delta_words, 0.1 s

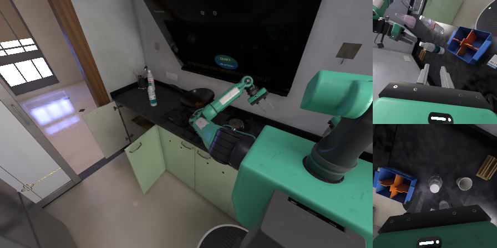R 749 585 598, 1 99 15, 100 0 -9, 60. L 478 531 786, 62 59 -52, -61 78 14, 30. Base. Camera 1687, -2 63 78, 100 3 0

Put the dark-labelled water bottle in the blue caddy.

R left 2 down 26 near 4 ccw 1 L right 0 B500500500
